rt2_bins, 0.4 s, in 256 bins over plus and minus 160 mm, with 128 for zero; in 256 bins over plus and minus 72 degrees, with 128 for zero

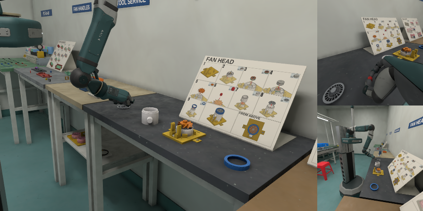R 449 162 49, 31 64 -70, 90 -43 0, 2, tips 18 34 106, 18 58 107, 6 44 66. Base. Camera 321 -860 343, 26 93 -27, 97 -26 4

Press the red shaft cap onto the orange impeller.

0 147 97 140 128 128 117 255 128 128 128 128 128 128 128 128 128 128 128 128
